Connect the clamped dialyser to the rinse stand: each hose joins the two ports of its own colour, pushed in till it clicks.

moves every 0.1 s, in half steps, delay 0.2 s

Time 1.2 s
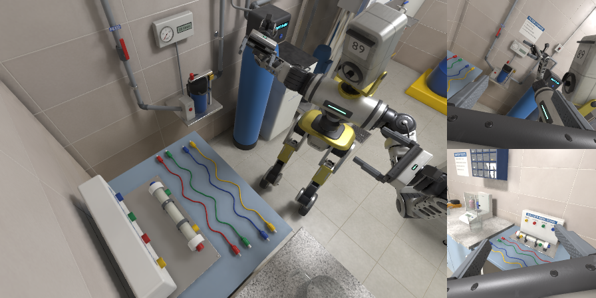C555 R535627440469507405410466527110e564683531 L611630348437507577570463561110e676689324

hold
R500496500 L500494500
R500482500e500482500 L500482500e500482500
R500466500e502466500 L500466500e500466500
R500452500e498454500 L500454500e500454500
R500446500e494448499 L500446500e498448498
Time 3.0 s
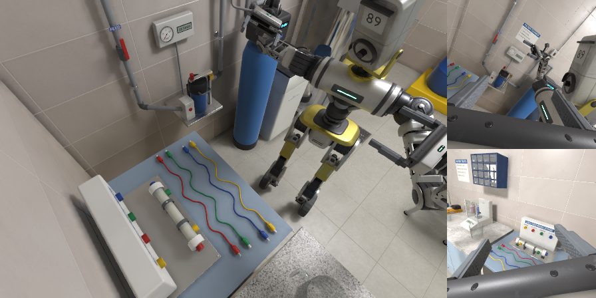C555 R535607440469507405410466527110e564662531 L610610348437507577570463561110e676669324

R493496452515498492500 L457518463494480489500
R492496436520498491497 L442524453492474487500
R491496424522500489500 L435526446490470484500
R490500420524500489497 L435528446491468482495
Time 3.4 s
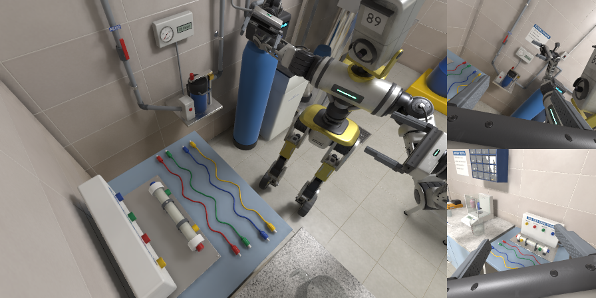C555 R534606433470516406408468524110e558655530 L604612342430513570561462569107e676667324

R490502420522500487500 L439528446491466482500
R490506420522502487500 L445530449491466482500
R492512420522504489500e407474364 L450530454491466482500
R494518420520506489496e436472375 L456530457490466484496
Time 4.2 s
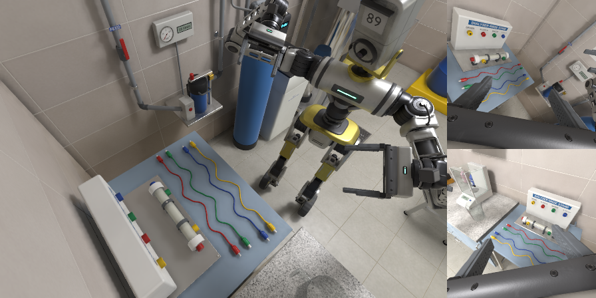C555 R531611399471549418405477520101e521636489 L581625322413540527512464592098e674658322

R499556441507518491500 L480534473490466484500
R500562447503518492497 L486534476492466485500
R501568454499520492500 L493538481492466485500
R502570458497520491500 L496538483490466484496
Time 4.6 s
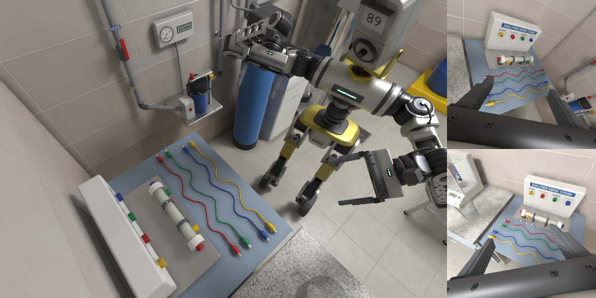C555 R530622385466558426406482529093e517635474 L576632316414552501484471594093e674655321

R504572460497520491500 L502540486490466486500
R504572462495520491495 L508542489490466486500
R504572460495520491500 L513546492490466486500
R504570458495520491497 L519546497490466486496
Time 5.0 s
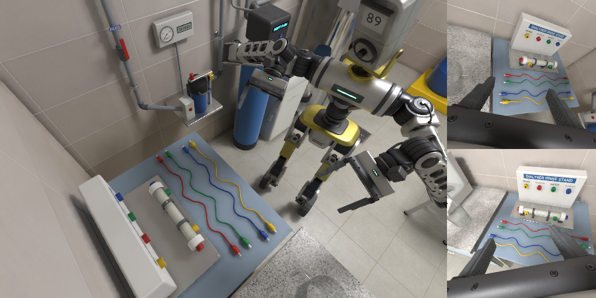C555 R530637376459559430411489544088e516639467 L576641312423559477458480588089e674653321

R505566452498518490500 L524548500490466486500
R504560446500516490497 L530550505490466486500
R502550446502514490500 L533550507492468489500
R502540450503512490500 L531544507493472491500
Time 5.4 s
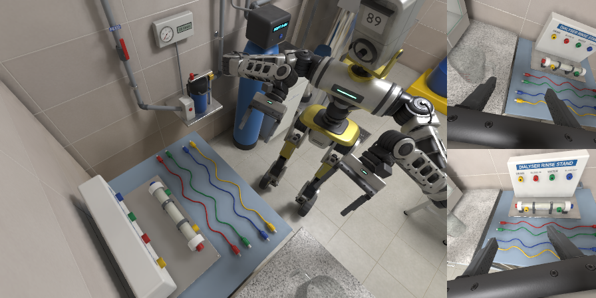C555 R531651367454560435417496556082e516645457 L580650312438564454435492576085e674653321

R501524464503508494500 L523530506495480493500
R501512480503504496500 L514518504497490495497
R499504492 L506506503498496498500
hold
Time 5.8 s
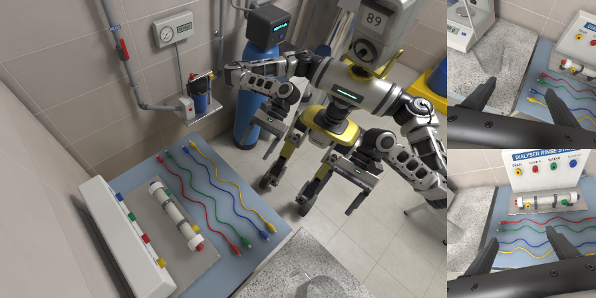C555 R531659357452564440422500562082e518648446 L586658313451564441422499563084e673655321

R500500500 L500500500
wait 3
B500500497
B500500488
B500500474
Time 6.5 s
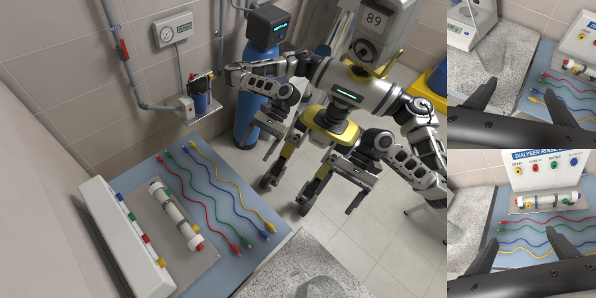C555 R531659357452564440422500562082e518648445 L586659313452564440422500562082e673655321

R498500502 L498500502 B500500460
B500500449
R500500502 L498500502 B500500439
R500500502 B500500432
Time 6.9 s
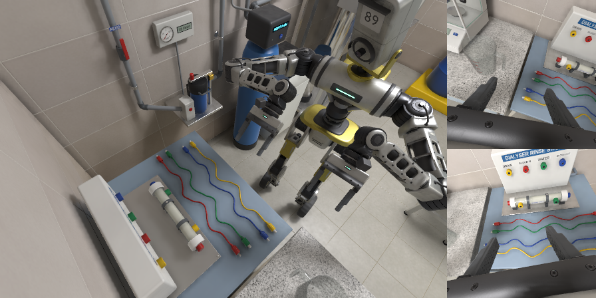C555 R526659365448564444426500568082e519648454 L578659317448564444426500568082e664655319

L498498502 B500500426
R500500502 B500500424
L500500502 B500500424
B500500428
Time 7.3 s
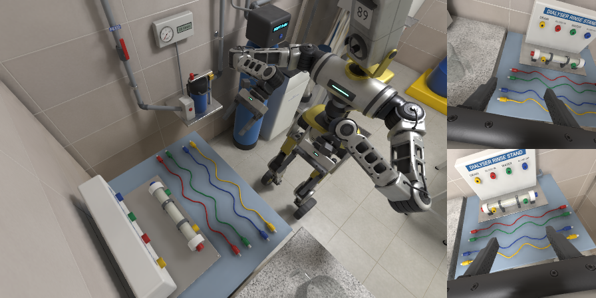C555 R513659389438564455441500581082e524648478 L555659332438564455441500581082e640655318

B500500433
B500500441
B500500450
R500500498 L502500498 B500500462
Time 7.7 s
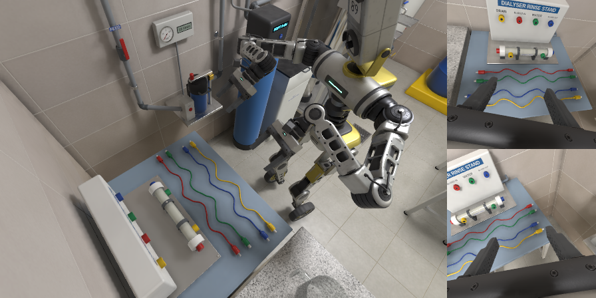C555 R506659418430564469460500591082e535648502 L534659354430564469460500591082e614655321

B500500476
L501500496 B500500490
R501500496 L501500496 B506500498
B517500501
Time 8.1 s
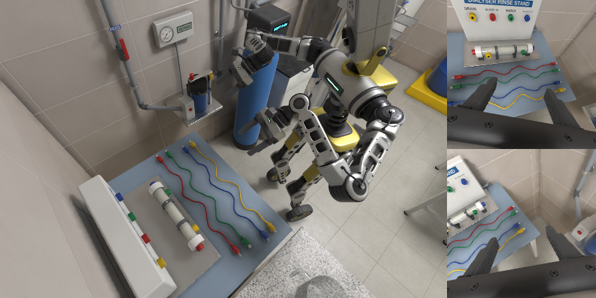C555 R504659434427564477471500596082e544648514 L525659367427564478471500596082e600655325

B531500501
B544500500
B553500500
B560500500
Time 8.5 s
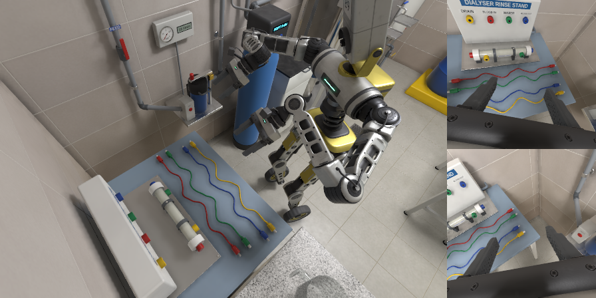C555 R498659432427564478471500596082e537648512 L519659365426564478471500596082e594655323

B563500500
B564500500
L500500500 B561500501
B555500501
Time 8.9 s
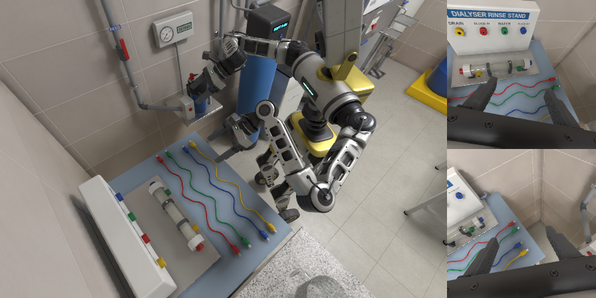C555 R478659426427564478471500596082e514648505 L498659359427564478471500596082e570655316

B547500500
B536500500
B523500500
B510500501
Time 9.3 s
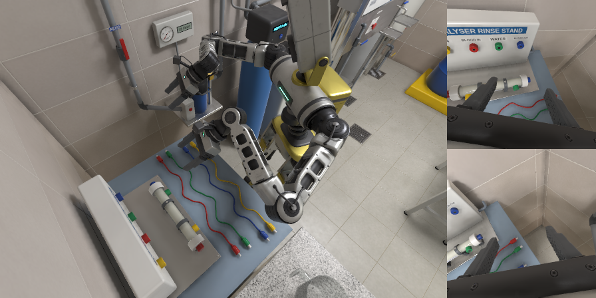C555 R453659418427565478471500596082e491648498 L474659351427564478471500596082e547655309

B501500507
B499500521
R500498498 L502500498 B499500538
B500500553
